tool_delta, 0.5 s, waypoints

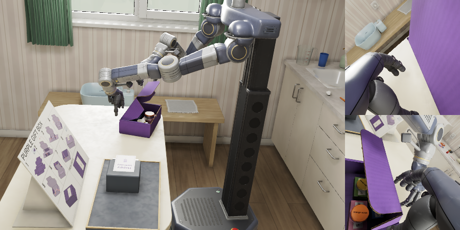R -73 706 1860, -8 99 -13, -72 -15 -68, 78, tips 15 0 125, 24 93 125, 7 93 126, -10 40 66, -22 39 60. L -208 840 1803, 9 100 -1, -12 0 -99, 78, tips 15 0 124, 24 -93 125, 6 -93 125, -10 -40 66, -21 -39 59. Base. Camera 1747, 3 43 90, 100 -7 0

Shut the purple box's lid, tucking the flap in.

R504498463500500500499t500500500i501499500m500499500r500500500l500500500 L500500500500500500501t500500500i501500500m500500500r500500500l499500499 B500500500
